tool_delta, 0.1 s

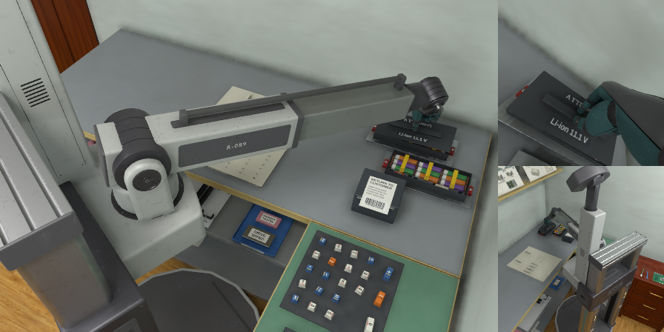R 499 959 1044, -5 100 -4, 50 6 87, 0, tips 15 46 121, 16 67 122, 7 33 71, -8 29 64, -17 31 57. Base. Camera 1030, -2 73 68, 100 2 0

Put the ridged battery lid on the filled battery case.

R500501501504499500500t504521489i502484496m500499499r500500500l500500501 B500500500
